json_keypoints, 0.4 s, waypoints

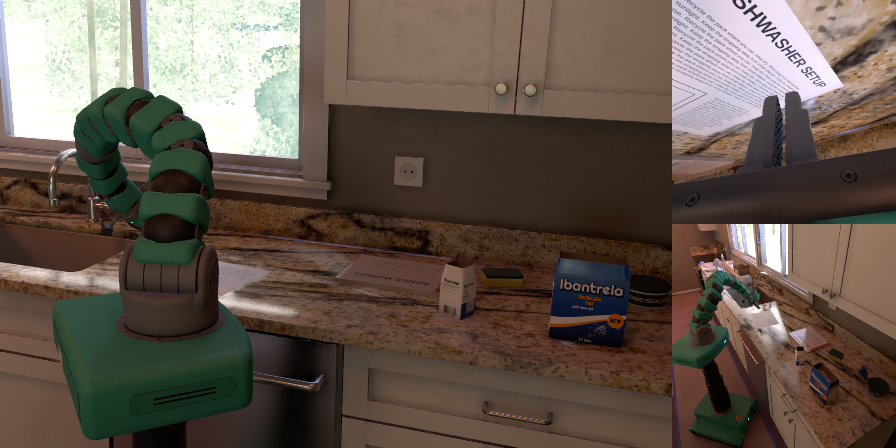R 173 646 67, 58 14 -80, -25 97 -1, 5. Camera -261 -1191 619, 44 86 -26, 89 -45 3
{"arm": {"points": [103.3, 629.0, 163.0, 176.4, 633.6, 67.1, 170.2, 657.7, 66.8]}}

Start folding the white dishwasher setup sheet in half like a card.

{"arm": {"points": [114.2, 641.6, 114.9, 191.8, 648.8, 22.6, 184.7, 675.3, 22.8]}}
